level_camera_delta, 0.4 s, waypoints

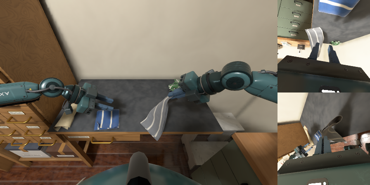R 137 317 334, -57 72 40, 70 68 -23, 4. L -124 364 325, 75 63 21, -16 -15 98, 30. Base. Head 0 42. Camera 1379, 0 67 74, 100 0 0

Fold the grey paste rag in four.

R494481507507476478501 L499492508497504490500 B500500500
